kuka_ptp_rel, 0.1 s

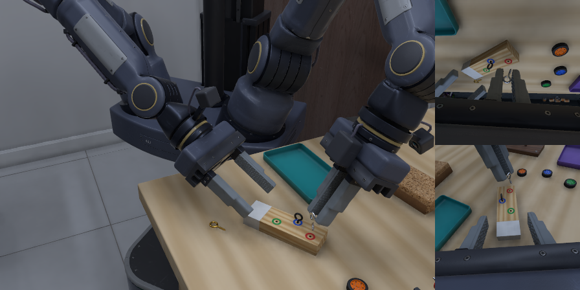R joints -23 58 27 96 99 5 31, 405 287 46, 12 85 -50, 99 -14 0, 61. L joints 33 11 -3 102 16 55 -95, 418 389 63, 31 -36 -88, 74 67 -1, 13. Torso joints 379. Camera 867 448 432, -77 -37 -52, -44 90 0

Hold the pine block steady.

L: PTP_REL {A1 0.18, A2 0.04, A3 0.04, A4 0.16, A5 0.51, A6 -0.17, A7 -0.56}
L: GRIP(0.0)
